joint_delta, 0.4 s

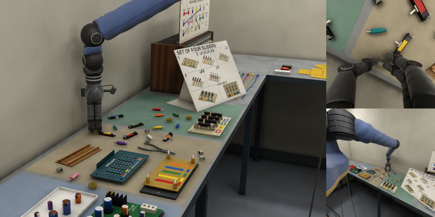R joints 78 43 -110 57 -62 7 20, 876 -553 873, -1 1 -100, 5 100 1, 18, tips 0 -21 177, 15 20 179, -15 19 178. Torso joints 925. Base. Camera 902 998 1465, -18 -93 -32, -98 18 2

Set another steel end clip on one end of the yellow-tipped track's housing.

R499499500497500502498489t500505500i500494500m500495500 B500500500
